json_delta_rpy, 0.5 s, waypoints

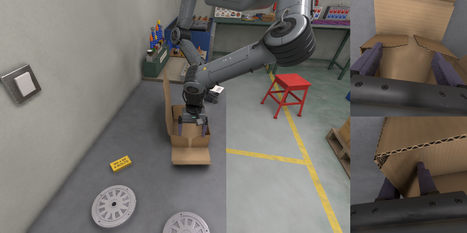R 253 42 47, 30 -22 -93, 56 83 -2, 33. L 368 224 92, 2 1 -100, 84 -55 1, 93. Base. Camera 750 712 671, -41 -67 -62, -86 52 0

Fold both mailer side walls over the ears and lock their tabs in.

{"right": {"position": {"x": -4.8, "y": -7.5, "z": -26.0}, "rotation": {"roll": -2.3, "pitch": 1.2, "yaw": -1.2}, "grip": 0.34}, "left": {"position": {"x": -2.3, "y": -2.3, "z": -10.8}, "rotation": {"roll": -0.2, "pitch": 1.2, "yaw": -0.2}, "grip": 1.00}, "base": {"forward": -0.1, "left": 0.1, "turn_left": 0.0}}
